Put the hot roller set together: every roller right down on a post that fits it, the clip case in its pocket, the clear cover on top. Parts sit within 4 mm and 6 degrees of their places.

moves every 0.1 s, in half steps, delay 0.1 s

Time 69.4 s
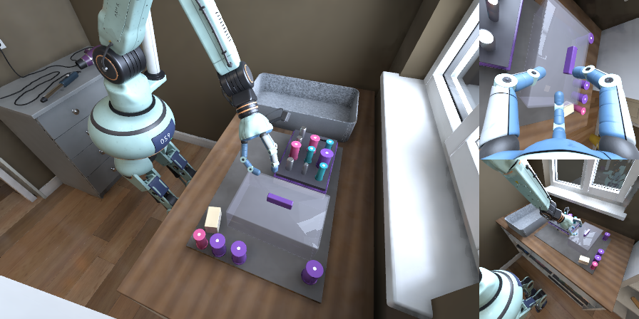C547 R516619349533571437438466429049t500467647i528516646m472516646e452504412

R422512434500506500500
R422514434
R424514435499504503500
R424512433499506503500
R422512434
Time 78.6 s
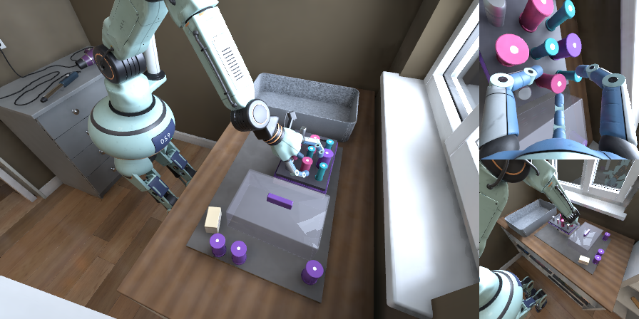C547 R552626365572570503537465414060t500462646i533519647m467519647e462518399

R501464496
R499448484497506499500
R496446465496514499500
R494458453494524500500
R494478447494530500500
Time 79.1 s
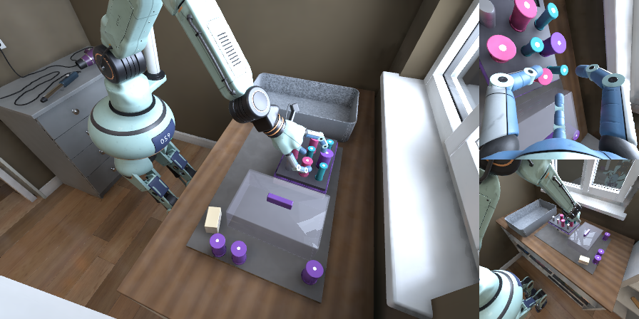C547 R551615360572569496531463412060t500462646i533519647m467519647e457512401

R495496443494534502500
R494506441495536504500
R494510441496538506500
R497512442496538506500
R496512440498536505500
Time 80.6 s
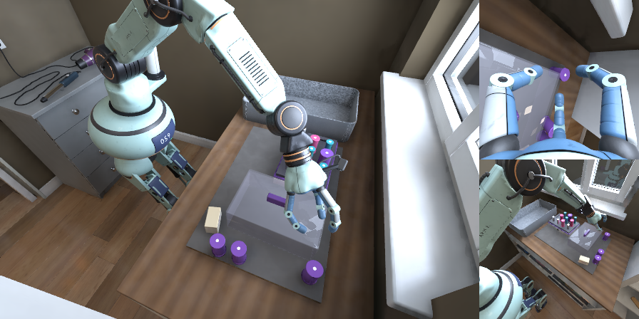C547 R546622309528573438445459427060t500462646i533519647m468519647e470532392

R495512438505536496500
R497512442506534494500
R495516443506534492500
R495524455504526494500
R496532472503512497500
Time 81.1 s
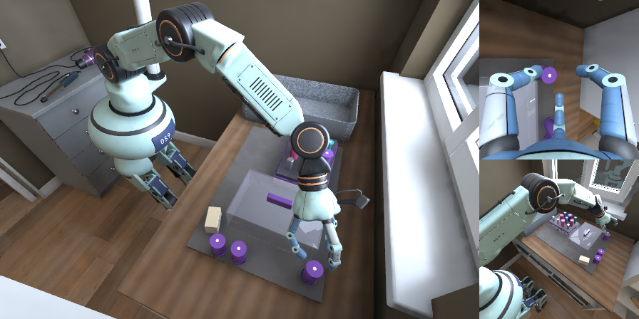C547 R543626293511576436422467447060t500462646i533519647m468519647e474549384

R500528487
R501512496
hold
R500498500500502500500
R500500500
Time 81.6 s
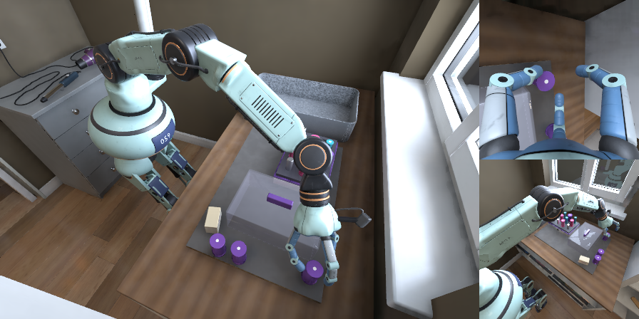C547 R543630290510577437420468449060t500462646i533519647m468519647e474553382

hold
hold
R501520502
R503538503
R503542501
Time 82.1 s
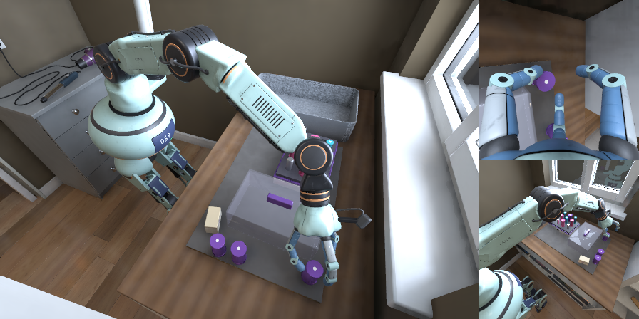C547 R543633290509577437420468449060t500462646i533519647m468519647e475555382

R500534500500498500500
R500518500
hold
hold
hold
Rt500509500m508495500
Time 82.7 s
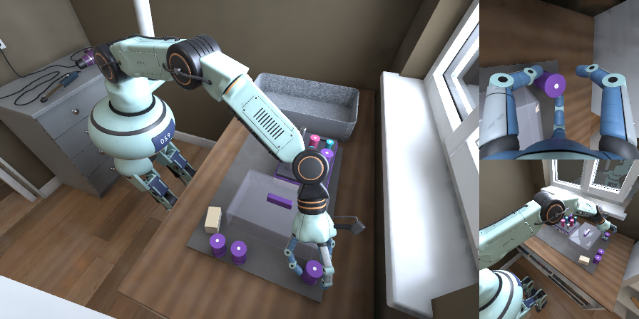C547 R544639291510577437420468449060t500462646i533519647m468519647e476558382

hold
Rt500508500
hold
Rt500503500m503497499
Rt500505500m504496499
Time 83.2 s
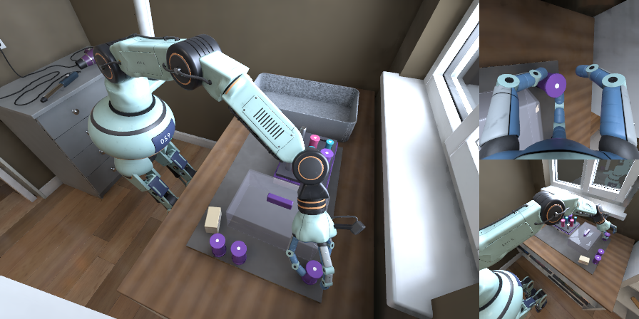C547 R544639291510577437420468449049t500470647i533519647m474516647e476558382

Rt500506499m506495498
Rt500506499m507494498
Rt500506498m507492497
Rm507491496
hold
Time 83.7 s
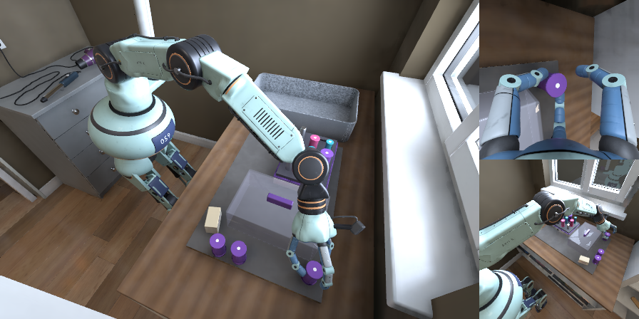C547 R544639291510577437420468449048t500472647i533519647m475516647e476558382

hold
R500476500
R500450500
R500424500
R499410504
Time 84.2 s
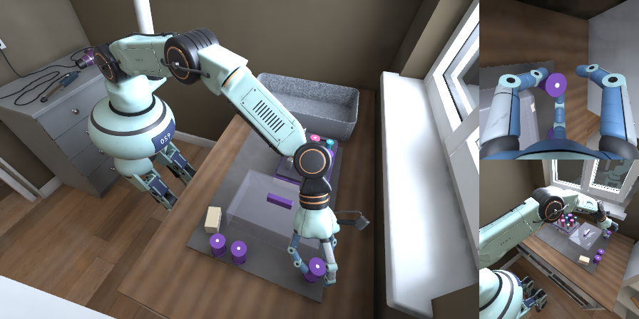C547 R544629291510577437420468449047t500471647i533519647m476515646e474552383

R502406518
R504410535
R505430562500496500500
R506454583500492500500
R508474597500492500500
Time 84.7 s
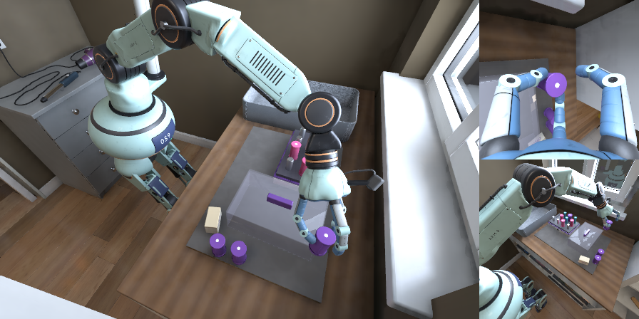C547 R545608304512576437422468446047t500471647i533519647m476515646e471533392

R507492599500492500500
R508498601500492500500
R508498603502492499500
R508498601502492499500
R508500601500492500500
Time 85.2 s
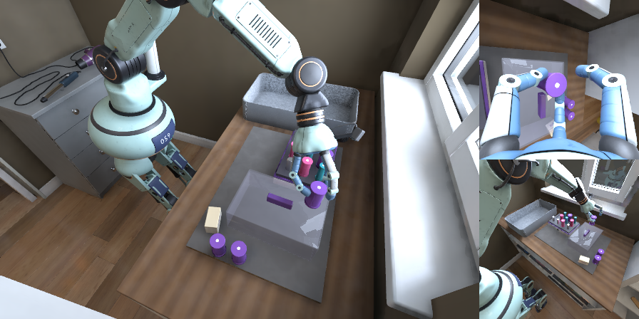C547 R547607332518576438426468440047t500471647i533519647m476515646e468519406

R509500599500494500500
R508498603502492499500
R508498603502492499500
R508498603500492500500
R508500603500492500500
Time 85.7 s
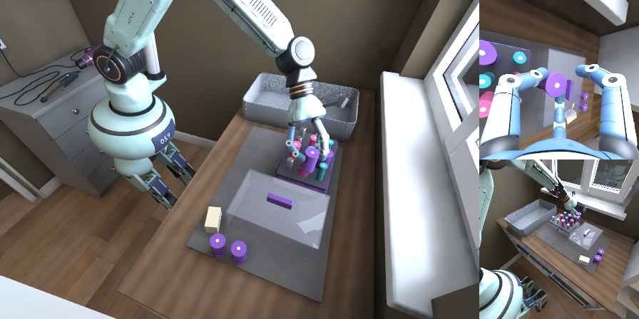C547 R549607357523576439430469436047t500471647i533519647m476515646e466513416

R507500599500492500500
R510498600502492499500
R510500600502492499500
R506504597500492500500
R508506588500492500500
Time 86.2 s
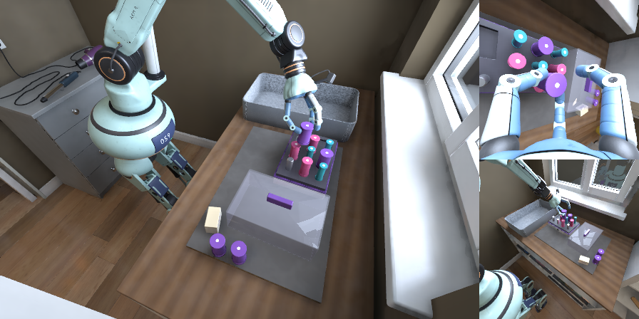C547 R552607387528575441436469430047t500471647i533519647m476515646e464509429

R506520559
R503530527
R501522508
hold
hold
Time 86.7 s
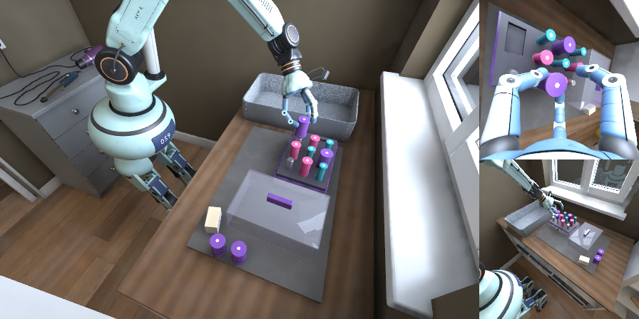C547 R553612395529576441437469429047t500471647i533519647m476515646e466511432

R500502500502500499500
R499506498504500499500
R499510496504500499500
R499510498504500499500
R500512500
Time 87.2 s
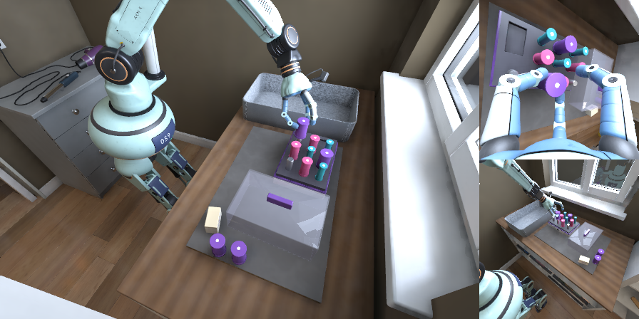C547 R553613395530577443437472428047t500471647i533519647m476515646e467511431

R498514501
R498516501
R500516500
R500524500
R500532500
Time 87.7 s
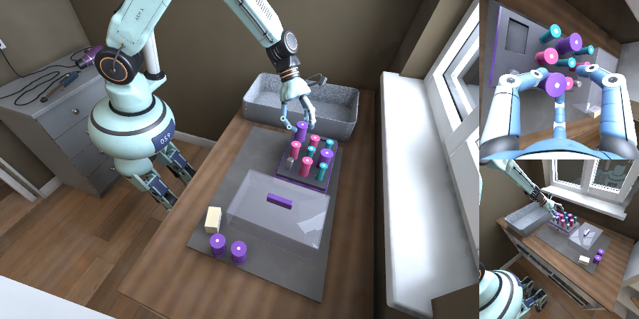C547 R553618395530577444437472428047t500471647i533519647m476515646e469513431

R500536500
R500534500
R500528500
R500518500
hold
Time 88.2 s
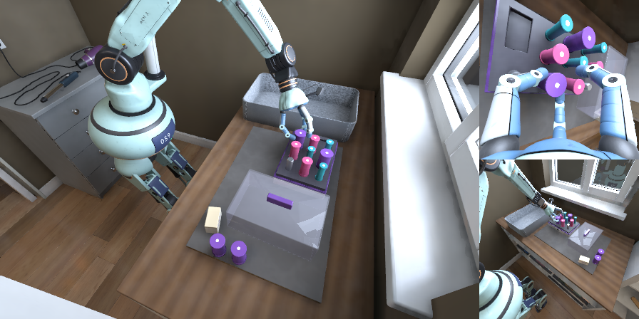C547 R553626395530577444437472428047t500471647i533519647m476515646e473517431

R500502500
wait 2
Rt500500499m499499500
Rt500500499m500499500
Rt500499500i501501500m499500500
Rt500498500i503502500m498501500
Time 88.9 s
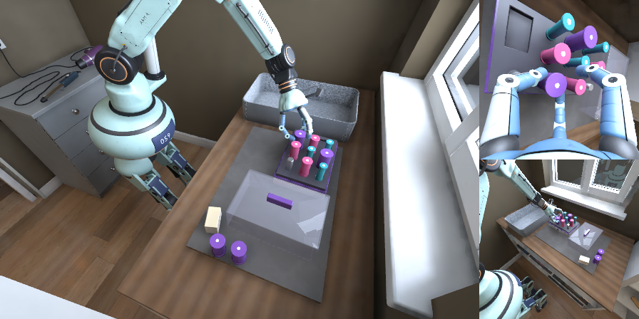C547 R553627395530577444437472428049t500470647i533519647m476516646e473517431

Rt500495500i505503500m496502500
R500496500t500491500i503502500m492503500
R499474496t500493500i499499500
R494450489499498498500t500497500i496498500
R479438465500492500500m498500500
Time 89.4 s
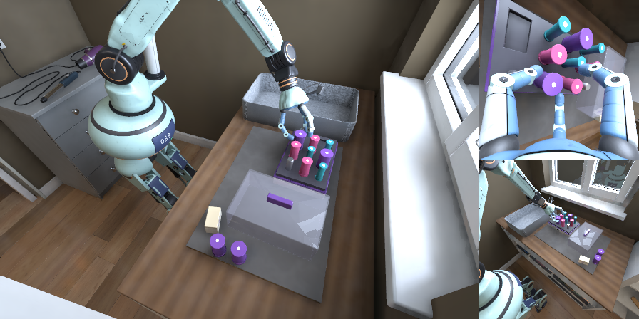C547 R552621394531577444437472427061t500461647i535520647m468519646e469514431

R464444439503484501500
R452466417503478503500i499499500
R447494408501476504500
R446506405502476506500
R444508405504478505500
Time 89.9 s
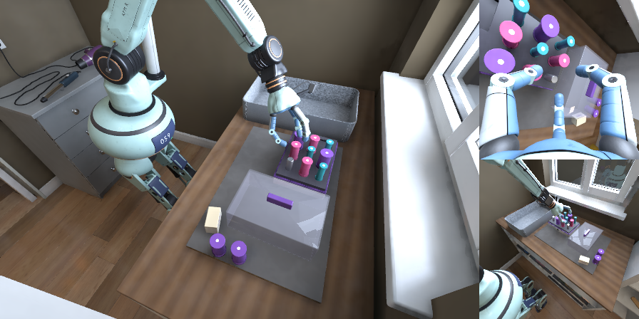C547 R540614373539578452453472416060t500462647i533519647m467519646e456504421

R443510403503478503500
R444510405501478502500
R449510410500478500500
R451510415500480500500
R453512421500482500500
